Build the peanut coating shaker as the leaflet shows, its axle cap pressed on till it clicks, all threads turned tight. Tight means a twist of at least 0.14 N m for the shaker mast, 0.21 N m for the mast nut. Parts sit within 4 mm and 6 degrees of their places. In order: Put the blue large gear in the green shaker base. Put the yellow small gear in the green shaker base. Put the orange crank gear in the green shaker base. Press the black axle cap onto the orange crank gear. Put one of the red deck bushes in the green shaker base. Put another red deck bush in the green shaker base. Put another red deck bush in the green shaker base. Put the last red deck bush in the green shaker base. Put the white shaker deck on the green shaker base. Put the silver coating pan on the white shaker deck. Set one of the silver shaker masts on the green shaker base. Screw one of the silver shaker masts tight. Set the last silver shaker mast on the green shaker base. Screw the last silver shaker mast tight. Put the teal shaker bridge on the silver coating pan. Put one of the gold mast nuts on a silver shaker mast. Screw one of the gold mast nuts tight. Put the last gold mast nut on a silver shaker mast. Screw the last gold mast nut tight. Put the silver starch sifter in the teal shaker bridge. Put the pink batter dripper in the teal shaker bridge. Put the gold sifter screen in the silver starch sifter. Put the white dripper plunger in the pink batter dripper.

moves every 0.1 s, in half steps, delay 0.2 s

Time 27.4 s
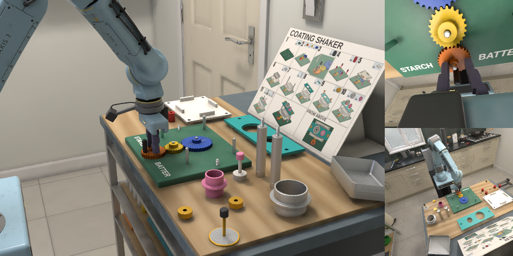C522 R469616502500600501540501408028e430506462

R487456527
R475464552
R464476575
R458488586
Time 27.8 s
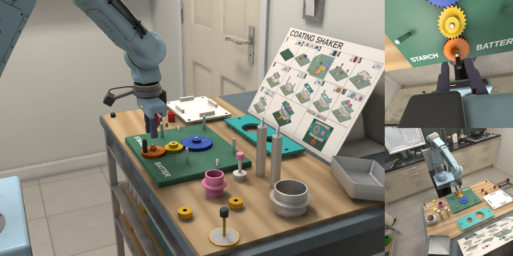C522 R468607504500600501540501408028e424503461

R455496591
R455500591
R456504593
R456506590
